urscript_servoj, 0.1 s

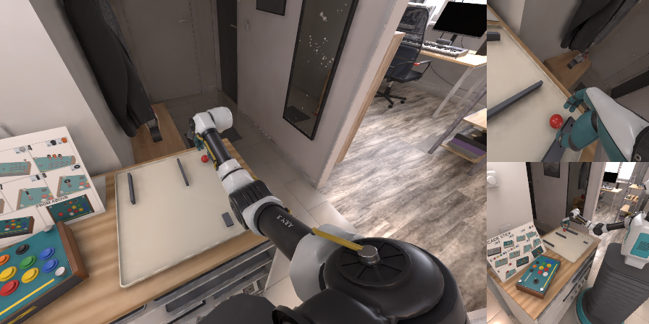R joints 49 12 61 15 -73 -10, 672 -327 67, 0 0 -100, 100 7 0, 49, tips 15 15 124, 23 78 126, 6 79 125, -10 40 66, -22 39 60. Torso joints 364. Base. Head -38 42. Camera 72 -55 611, 57 -45 -69, -61 -79 2
servoj([0.8633, 0.2099, 1.0593, 0.2636, -1.2671, -0.1808])
rq_move(126)
set_thumb([0.015, 0.015, 0.124])
set_index([0.023, 0.078, 0.126])
set_middle([0.006, 0.079, 0.125])
set_ring([-0.010, 0.040, 0.066])
set_little([-0.022, 0.039, 0.060])
set_torso([0.364])
set_base([0.000, 0.000, 0.0000])
set_head([-0.6618, 0.7331])

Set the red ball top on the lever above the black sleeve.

servoj([0.8585, 0.1980, 0.9915, 0.2582, -1.1962, -0.1936])
set_thumb([0.015, 0.015, 0.125])
set_middle([0.006, 0.079, 0.126])
set_ring([-0.010, 0.040, 0.067])
set_little([-0.021, 0.039, 0.060])
set_base([0.000, 0.000, -0.0005])
